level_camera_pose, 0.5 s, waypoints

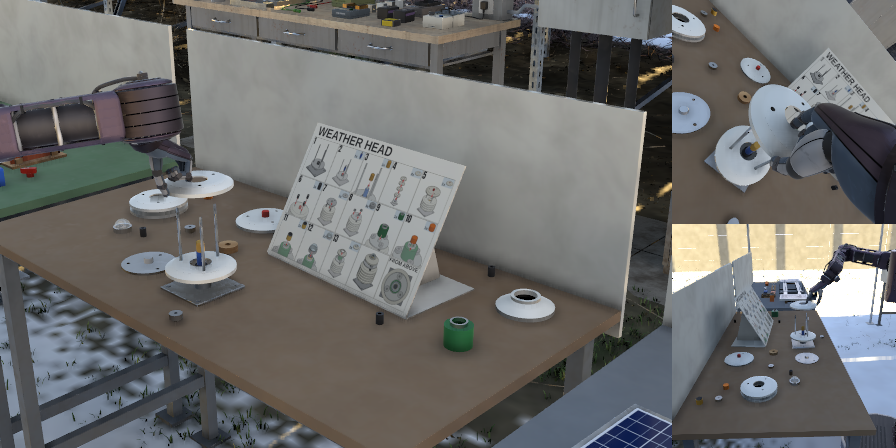R -314 565 1631, -2 100 1, 66 1 76, 17, tips 12 32 104, 13 87 103, 5 36 62, -9 34 56, -18 33 50. Base. Camera 791, 0 36 93, 100 1 0
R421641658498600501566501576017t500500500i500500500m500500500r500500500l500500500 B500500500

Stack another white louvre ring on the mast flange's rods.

R421650658498600501566501575003t501511496i500491502
